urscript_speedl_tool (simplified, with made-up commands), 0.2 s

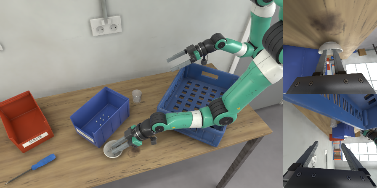R 145 627 813, -88 44 -16, 11 -13 -99, 80. L -117 797 449, -74 67 -8, 11 0 -99, 18. Base. Camera 825, 0 72 70, 100 0 0

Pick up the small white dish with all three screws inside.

right: speedl(in_tool([0.000, 0.000, 0.000, 0.00, 0.00, 0.00]), a=5)
right: rq_move(0)
left: speedl(in_tool([-0.050, -0.021, -0.056, -0.01, 0.01, 0.12]), a=5)
left: rq_move(196)
set_base([0.000, 0.000, 0.00])
